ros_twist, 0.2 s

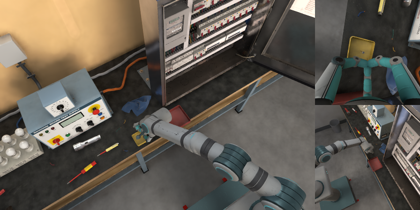R 727 242 777, 31 31 -90, 93 -30 22, 0, tips 0 -9 161, 9 5 161, -8 5 162. Camera 231 382 2040, 42 -21 -88, -53 -85 -4

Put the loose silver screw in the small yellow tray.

twist: {linear: {x: 0.001, y: 0.001, z: -0.029}, angular: {x: 0.00, y: 0.00, z: 0.00}}
gripper: {position: 0.000}
thumb: {thumb_x: 0.000, thumb_y: 0.000, thumb_z: 0.000}
index: {index_x: 0.000, index_y: 0.000, index_z: 0.000}
middle: {middle_x: 0.000, middle_y: 0.000, middle_z: 0.000}
